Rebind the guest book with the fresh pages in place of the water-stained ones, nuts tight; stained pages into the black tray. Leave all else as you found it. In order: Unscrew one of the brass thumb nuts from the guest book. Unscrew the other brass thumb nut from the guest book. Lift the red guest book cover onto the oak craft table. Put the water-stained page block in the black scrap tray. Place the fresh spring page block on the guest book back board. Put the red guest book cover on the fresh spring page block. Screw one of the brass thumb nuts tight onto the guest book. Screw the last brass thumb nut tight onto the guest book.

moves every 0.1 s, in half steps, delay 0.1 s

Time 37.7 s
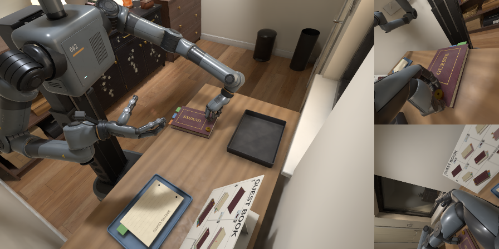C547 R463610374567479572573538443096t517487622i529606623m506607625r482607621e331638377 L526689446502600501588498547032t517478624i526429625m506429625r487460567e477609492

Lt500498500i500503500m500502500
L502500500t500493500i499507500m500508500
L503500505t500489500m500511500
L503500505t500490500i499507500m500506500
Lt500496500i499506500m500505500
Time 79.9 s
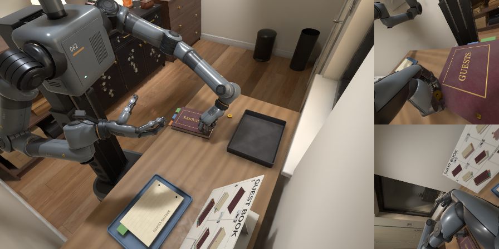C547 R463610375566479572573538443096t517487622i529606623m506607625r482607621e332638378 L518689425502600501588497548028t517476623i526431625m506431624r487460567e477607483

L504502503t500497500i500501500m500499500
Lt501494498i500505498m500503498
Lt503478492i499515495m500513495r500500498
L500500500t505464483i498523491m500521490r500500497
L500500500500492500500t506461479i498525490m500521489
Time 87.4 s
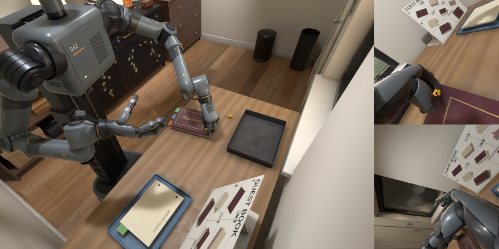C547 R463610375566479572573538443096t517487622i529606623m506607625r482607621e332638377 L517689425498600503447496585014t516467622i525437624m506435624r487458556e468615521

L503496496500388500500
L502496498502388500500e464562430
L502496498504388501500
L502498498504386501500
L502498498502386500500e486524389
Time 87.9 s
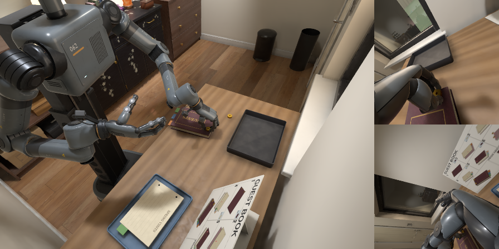C547 R463610375566479572573538443096t517487622i529606623m506607625r482607621e332638378 L517689425497600499400496492014t516467622i525437624m506435624r487458556e454636502

L502498498502388500500
L502498498504388503500
L500498498504402503500t505474489i499512495m500514494r500499500
L498498498502442502500t501494498i500503499m500504499r500499500
Lt500501500i500499500m500499500r500501500
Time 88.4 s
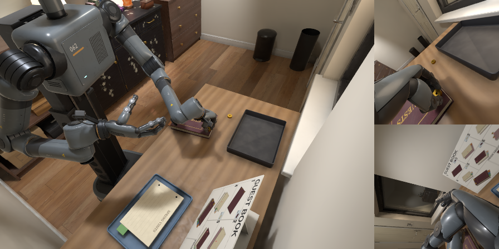C547 R463610375567479572573538443096t517487622i529606623m506607625r482607621e332638378 L518689425499600497444497417014t516467622i525437624m506435624r487458556e452635478

L498496502t500501500i500499500r500501500
L498496502500516500500t500501500i500498500m500498500
L498496502500556498500t500501500i500498500m500498500e507512562
L496498501500592498500t500508500i501493500m500493500r500500503
L495500503500608498500t500509500i501493500r500501505
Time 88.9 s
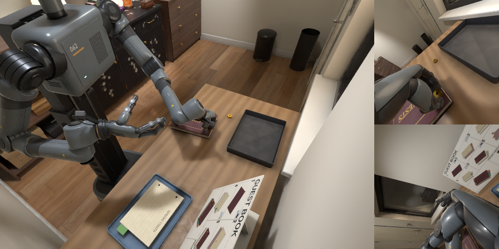C547 R463610375566479572573538443096t517487622i529606623m506607625r482607621e332638378 L518688424499600498437497423020t516470623i525434624m506433624r487458556e453636481

L495500503500612498500t500507500m500497500r500501505e513492617
L496500501498612498500t500502500i500499500m500501500r500501506
L496500501498612500500i500501501r500501505
L498500502498612500500r500500504e527450591
L500498502498610500500
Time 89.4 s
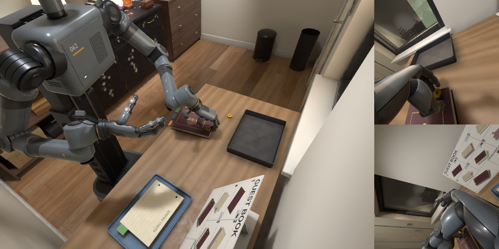C547 R463610375566479572573538443096t517487622i529606623m506607625r482607621e332638377 L517689425497600502403497523033t516478623i526428625m506429624r487460565e458630514

L499498504498610500500r500500501
L500498502496608499500r500500501
L502498502496594499500
L504498503498582500500
L504498503498576500500
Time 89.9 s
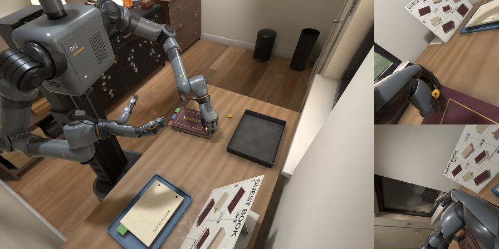C547 R463610375566479572573538443096t517487622i529606623m506607625r482607621e332638377 L517689425499600503462497592032t516478623i526429625m506429624r487460567e471610521

L506498501498572500500
L504498501500572500500
L504496499500580498500
L502498498498594500500
L503498496498606500500
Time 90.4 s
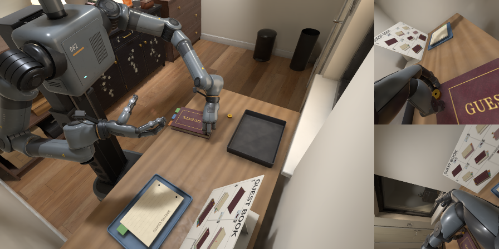C547 R463610375567479572573538443096t517487622i529606623m506607625r482607621e332638377 L517689426502600503524496597032t516478623i526429625m506429624r487460567e476606512

L503500494500612500500
L501500496500596500500
L498500498502552500500
L498498500502516500500
hold
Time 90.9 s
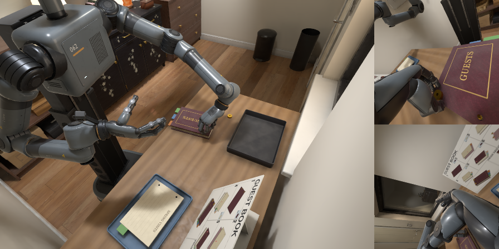C547 R463610374567479572573538443096t517487622i529606623m506607625r482607621e332638377 L518689425502600501587498549032t516478623i526429625m506429624r487460567e477607485

hold
hold
L504500501502500500500i500503500m500501501
L508500501t501494501i499508500m500507501
L506500501502502500500t501490501i499509500m500511500
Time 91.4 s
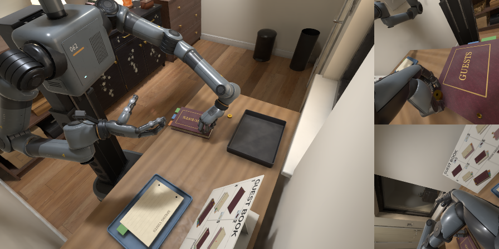C547 R463610375566479572573538443096t517487622i529606623m506607625r482607621e332638377 L518689425502600501587497548032t516478623i526429625m506429624r487460567e477606484

Lt500489501m500506500
Lt500496500i500501499m500501499
Lt500493498i499506498m500505498
L502500500500498500500t503478491i499515495m500514494r500500498
L502500500500490500500t505465483i498523492m500521490r500500497
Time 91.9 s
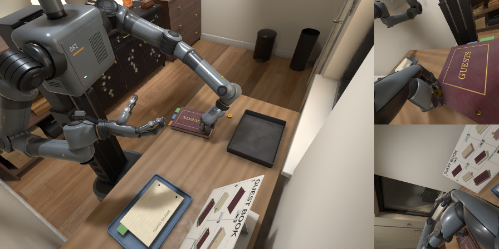C547 R463610375566479572573538443096t517487622i529606623m506607625r482607621e332638377 L518689425502600502588497548017t517469624i525435625m506436625r487460567e477606481

L500498502500454500500t506459478i498525490m500522489e510500572
L498498502500414500500r500500497
L495498503500394502500r500500497
L495496503498392502500t506462480i498522491m500520490e489490620
L493498503498404502500t506466483i498520492m500518491r500500497
